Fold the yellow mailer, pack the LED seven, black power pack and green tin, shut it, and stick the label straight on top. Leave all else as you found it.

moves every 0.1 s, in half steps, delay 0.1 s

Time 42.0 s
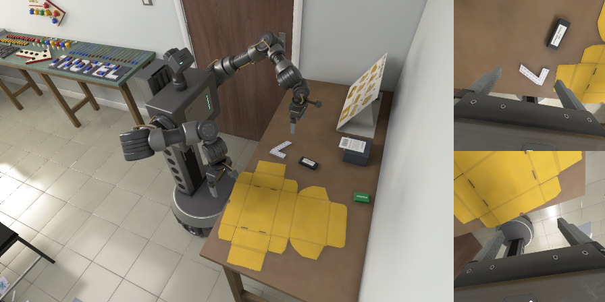C547 R465740422500600500448500414110e403662412 L556749510500600500448500414110e529669566

hold
R500498500 L500498500
R500492500e500492500 L500492500e500492500
R500484500e500484500 L500484500e500484500
R500476500e500476500 L500476500e500476500
R499470502e500470500 L498470501e500470500
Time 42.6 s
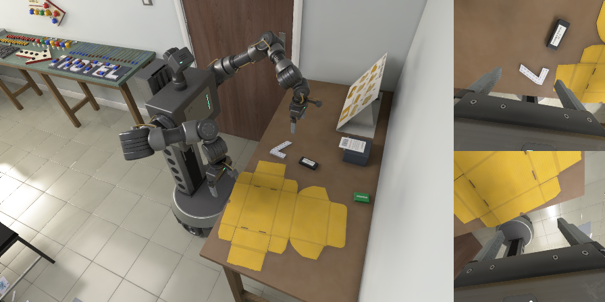C547 R465738422500600500448500414110e403659413 L556747510500600500448500414110e529667566

R499462502e500462500 L498462499e500462500
R500456500e500456500 L500454500e500456500
R498448499e499452502 L500448500e498452499
R498444499e498450501 L500444500e496450499
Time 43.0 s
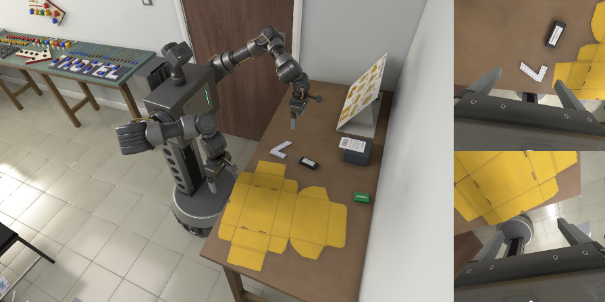C547 R465731422500600500448500414110e403651413 L556739510500600500448500414110e529658566

R499446502e499452502 L500448500e498450499
R500450500e500452500 L500450500e500452500
R500450500e500452500 L500450500e500452500
R500452500e500452500 L500452500e500452500
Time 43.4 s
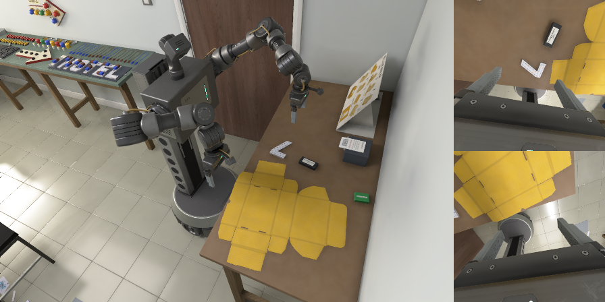C547 R464720422500600500448500414110e403641413 L556729510500600500448500414110e529649566

R500452500e500452500 L500452500e500452500
R500452500e500452500 L499452502e500452500
R500454500e500454500 L500454500e500454500
R499454502e500454500 L500454500e500454500
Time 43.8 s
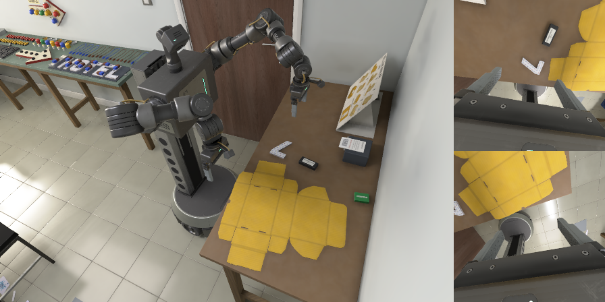C547 R464711422500600500448500414110e403632413 L556719510500600500448500414110e529640566

R499454502e500454500 L500454500e500454500
R500456500e500454500 L500454500e500454500
R500456500e500454500 L499456502e502454501
R500454500e500454500 L499454502e500454500
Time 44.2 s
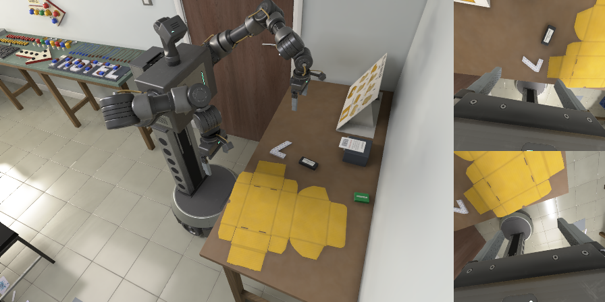C547 R464702422500600500448500414110e403623413 L556710510500600500448500414110e529631566

R500454500e500454500 L500454500e500454500
R500454500e500454500 L500454500e500454500
R500452500e500454500 L500452500e500454500
R500452500e500454500 L500454500e500454500
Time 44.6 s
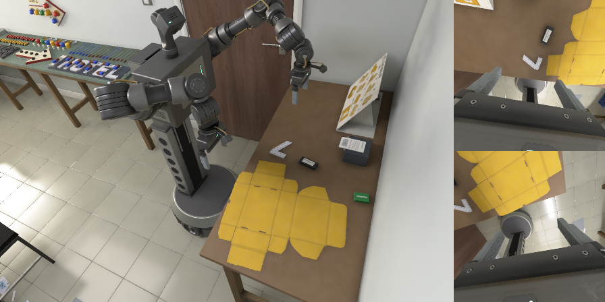C547 R465693422500600500448500414110e403614413 L556701510500600500448500414110e529622566

R499454502e500454500 L500454500e500454500
R499454502e500454500 L500454500e500454500
R500456500e500454500 L500454500e500454500
R500454500e500454500 L500454500e500454500
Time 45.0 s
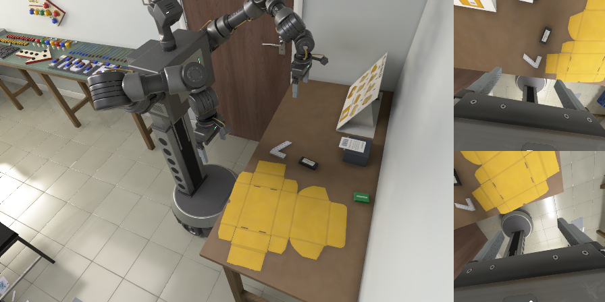C547 R464684422500600500448500414110e403605413 L556692510500600500448500414110e529613566

R500454500e500454500 L500456500e500454500
R500452500e500454500 L500454500e500454500
R500454500e500454500 L499454502e500454500
R500454500e500454500 L499452502e500454500
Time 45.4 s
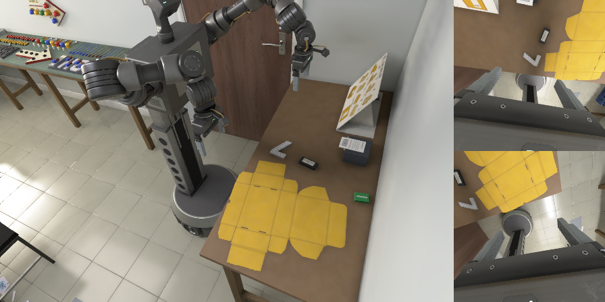C547 R465675422500600500448500414110e403596413 L556684510500600500448500414110e528604566

R499456502e500454500 L500454500e502454501
R499454502e501454498 L500454500e502454501
R500452500e500452500 L500452500e500452500
R500452500e500454500 L500452500e500452500
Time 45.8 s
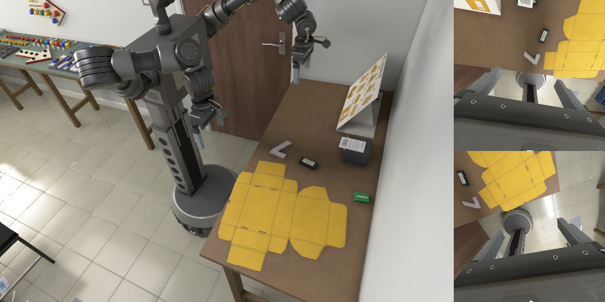C547 R465666422500600500448500414110e403587413 L556674510500600500448500414110e529595566

R500452500e500454500 L500452500e500452500
R500450500e500452500 L500452500e500452500
R500452500e500452500 L499454502e500452500
R499460502e501456498 L498460501e502456501
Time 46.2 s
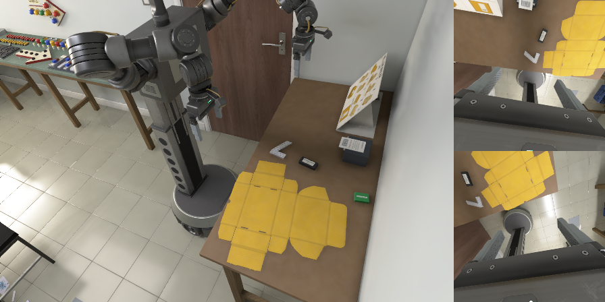C547 R465657422500600500448500414110e403578413 L556665510500600500448500414110e529585566

R499466502e501460496 L500466500e506460502
R500474500e501468496 L500474500e504470501
R500482500e501480498 L500482500e502480501
hold
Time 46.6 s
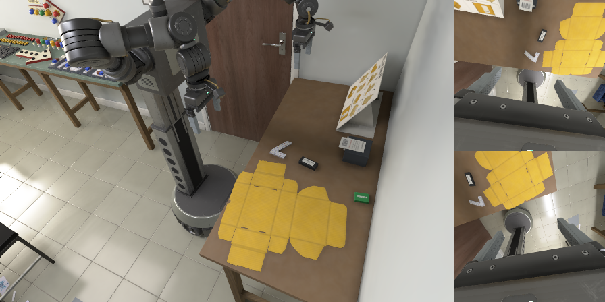C547 R465651422500600500448500414110e403571412 L556659510500600500448500414110e529579566

hold
hold
hold
L496504499499502502500
L491516495499506504500
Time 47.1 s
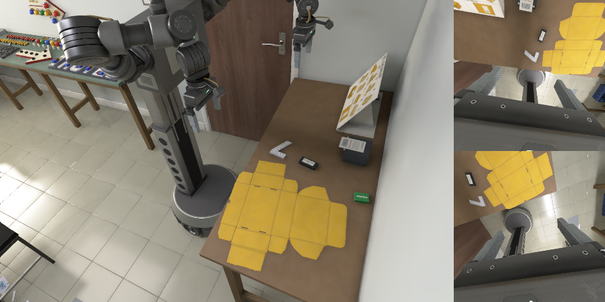C547 R465650422500600500448500414110e403571412 L556659510500600500448500414110e529579566

L484534491496514507500
L476552487493520511500e529540508
L469566484490526514500e538558512
L458578478487530517500e544572514
